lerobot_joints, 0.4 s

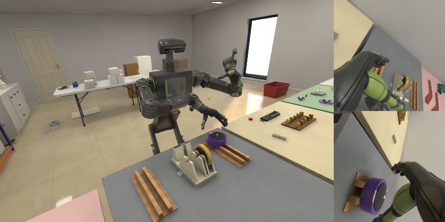R joints 82 13 -97 119 23 -76 25, 438 84 98, 70 -19 -69, 26 97 0, 96, tips 17 -22 118, 21 115 119, 4 116 120, -12 116 117, -29 113 96. L joints 46 54 -1 135 76 -87 123, 420 186 348, 34 -90 -29, -81 -43 39, 96, tips 15 12 123, 21 -106 124, 4 -106 125, -13 -107 122, -28 -104 102. Torso joints 403. Base. Camera 1112 -463 580, -86 33 -39, 38 92 -7
{"right_j1.pos": 82.3, "right_j2.pos": 12.5, "right_j3.pos": -96.8, "right_j4.pos": 119.0, "right_j5.pos": 22.8, "right_j6.pos": -76.5, "right_j7.pos": 25.2, "right_grip.pos": 100, "right_thumb_x.pos": 16.9, "right_thumb_y.pos": -21.5, "right_thumb_z.pos": 117.9, "right_index_x.pos": 21.0, "right_index_y.pos": 115.0, "right_index_z.pos": 118.8, "right_middle_x.pos": 4.2, "right_middle_y.pos": 115.7, "right_middle_z.pos": 120.0, "right_ring_x.pos": -12.2, "right_ring_y.pos": 115.7, "right_ring_z.pos": 116.6, "right_little_x.pos": -28.6, "right_little_y.pos": 113.0, "right_little_z.pos": 96.0, "left_j1.pos": 46.4, "left_j2.pos": 54.2, "left_j3.pos": -1.2, "left_j4.pos": 135.4, "left_j5.pos": 75.9, "left_j6.pos": -87.2, "left_j7.pos": 122.9, "left_grip.pos": 100, "left_thumb_x.pos": 15.0, "left_thumb_y.pos": 12.0, "left_thumb_z.pos": 123.1, "left_index_x.pos": 21.1, "left_index_y.pos": -105.6, "left_index_z.pos": 124.2, "left_middle_x.pos": 4.0, "left_middle_y.pos": -106.2, "left_middle_z.pos": 125.3, "left_ring_x.pos": -12.6, "left_ring_y.pos": -106.9, "left_ring_z.pos": 121.5, "left_little_x.pos": -28.2, "left_little_y.pos": -104.4, "left_little_z.pos": 102.2, "t1.pos": 403.5, "forward.pos": 0.0, "left.pos": 0.0, "turn_left.pos": 0.0}

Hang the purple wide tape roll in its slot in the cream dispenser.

{"right_j1.pos": 80.5, "right_j2.pos": 14.3, "right_j3.pos": -98.1, "right_j4.pos": 115.6, "right_j5.pos": 20.6, "right_j6.pos": -71.6, "right_j7.pos": 24.0, "right_grip.pos": 100, "right_thumb_x.pos": 16.1, "right_thumb_y.pos": -22.5, "right_thumb_z.pos": 117.4, "right_index_x.pos": 21.1, "right_index_y.pos": 115.0, "right_index_z.pos": 118.6, "right_middle_x.pos": 4.3, "right_middle_y.pos": 116.1, "right_middle_z.pos": 120.1, "right_ring_x.pos": -12.3, "right_ring_y.pos": 116.0, "right_ring_z.pos": 116.3, "right_little_x.pos": -28.6, "right_little_y.pos": 113.4, "right_little_z.pos": 96.1, "left_j1.pos": 46.4, "left_j2.pos": 54.2, "left_j3.pos": -1.2, "left_j4.pos": 135.4, "left_j5.pos": 75.9, "left_j6.pos": -87.2, "left_j7.pos": 122.9, "left_grip.pos": 100, "left_thumb_x.pos": 15.0, "left_thumb_y.pos": 11.9, "left_thumb_z.pos": 123.1, "left_index_x.pos": 21.1, "left_index_y.pos": -105.6, "left_index_z.pos": 124.2, "left_middle_x.pos": 4.0, "left_middle_y.pos": -106.2, "left_middle_z.pos": 125.3, "left_ring_x.pos": -12.6, "left_ring_y.pos": -106.9, "left_ring_z.pos": 121.5, "left_little_x.pos": -28.2, "left_little_y.pos": -104.4, "left_little_z.pos": 102.2, "t1.pos": 403.5, "forward.pos": 0.1, "left.pos": -0.1, "turn_left.pos": 0.0}
